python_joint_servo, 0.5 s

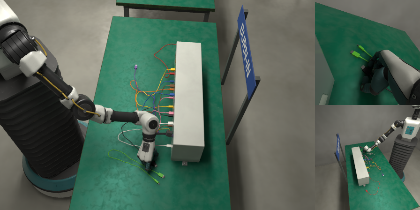R joints 14 34 43 -2 -82 144, 266 -667 -2, 12 -26 -96, -90 -44 0, 18, tips 17 24 106, 17 71 107, 6 43 74, -10 40 66, -21 39 59. Torso joints 439. Base. Camera -131 -1110 1344, 39 42 -82, 77 -64 3
arm.servo_j([0.251, 0.600, 0.758, -0.035, -1.425, 2.521])
arm.gripper.move(0.018)
arm.move_thumb(0.017, 0.024, 0.106)
arm.move_index(0.017, 0.071, 0.107)
arm.move_middle(0.006, 0.043, 0.074)
arm.move_ring(-0.010, 0.040, 0.066)
arm.move_little(-0.021, 0.039, 0.059)
torso.move(0.439)
base.move(0.000, 0.000, 0.000)

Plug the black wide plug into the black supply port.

arm.servo_j([0.284, 0.588, 0.687, -0.057, -1.380, 2.522])
arm.gripper.move(0.019)
arm.move_thumb(0.017, 0.025, 0.107)
arm.move_index(0.017, 0.069, 0.108)
arm.move_little(-0.022, 0.039, 0.059)
